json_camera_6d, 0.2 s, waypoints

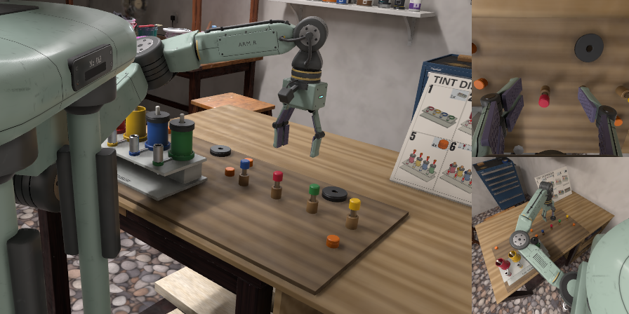R 139 -27 1108, -7 93 36, 77 28 -58, 78. Base. Camera 498, 6 -93 -36
{"arm": {"position": [0.139, -0.027, 1.108], "rotation": [0.638, -0.234, 0.733, 0.767, 0.278, -0.579], "gripper": 0.078}, "base": [0.000, 0.000, 0.000]}

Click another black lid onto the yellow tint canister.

{"arm": {"position": [0.184, 0.004, 1.114], "rotation": [0.640, -0.243, 0.729, 0.767, 0.274, -0.581], "gripper": 0.078}, "base": [0.000, 0.000, 0.000]}
